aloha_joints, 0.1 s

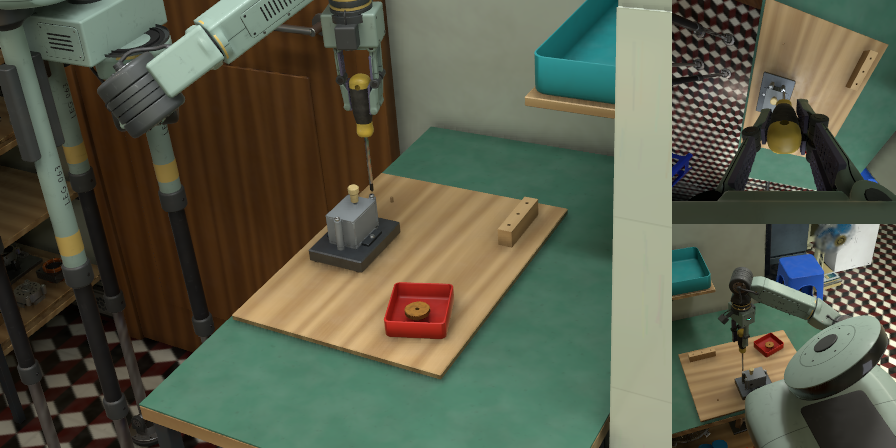R joints 51 111 -63 103 -62 110 -44, 644 43 267, 0 0 -100, 96 28 1, 31. Torso joints 611. Base. Camera 1503 -1283 1008, -49 70 -52, 85 52 -11
[0.889, 1.938, -1.092, 1.791, -1.081, 1.913, -0.771, 0.26, 0.611, 0.000, 0.000, 0.000]

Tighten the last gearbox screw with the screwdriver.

[0.890, 1.928, -1.084, 1.794, -1.082, 1.923, -1.308, 0.00, 0.611, 0.000, 0.000, 0.000]
